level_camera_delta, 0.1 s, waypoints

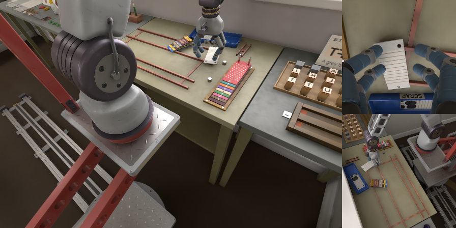R 108 406 621, 1 100 1, -88 0 47, 50, tips 19 -33 146, 18 32 146, -18 32 146, -18 -32 146. Base. Camera 1225, -9 78 61, 99 11 0

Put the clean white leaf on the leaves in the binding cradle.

R500501500500500500495t500502500i500497500m500499501r500503500 B500500500
